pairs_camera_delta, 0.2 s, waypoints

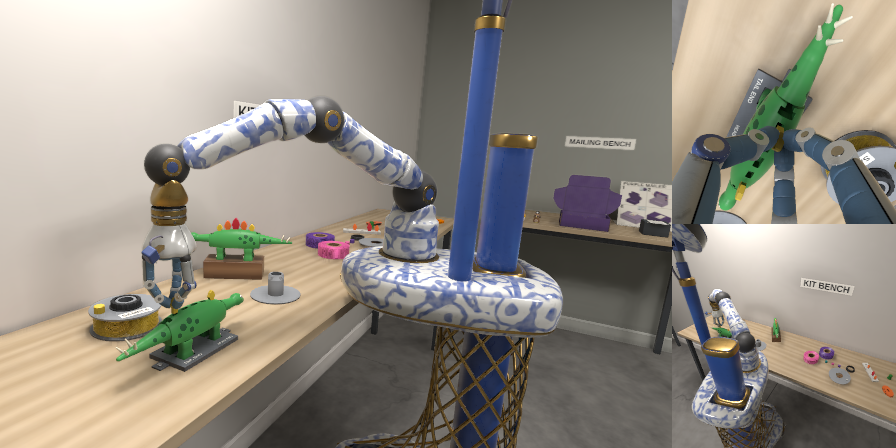R -308 142 788, -6 98 21, -88 -15 45, 0, tips 0 -13 145, 4 3 146, -5 3 145. Base. Camera 434, 6 -98 -20

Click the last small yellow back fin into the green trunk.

position x=+0 y=+4 z=+1 grip=+42 thumb thumb_x=+0 thumb_y=+30 thumb_z=-21 index index_x=-36 index_y=-22 index_z=-40 middle middle_x=+35 middle_y=-21 middle_z=-38 | base forward=+0 left=+0 turn_left=+0.0
